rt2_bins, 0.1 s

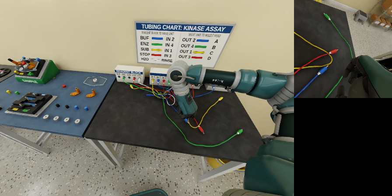R 409 -249 100, 20 10 -97, -82 -53 -22, 10, tips 18 29 107, 18 65 108, 6 43 74, -10 40 66, -21 39 60. Base. Head -12 46. Camera 132 -20 535, 68 -14 -72, -20 -98 0

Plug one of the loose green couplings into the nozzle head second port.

0 128 129 128 128 128 128 229 128 128 128 128 128 128 128 128 128 128 128 128 128 128 128 127 123 128 128 128
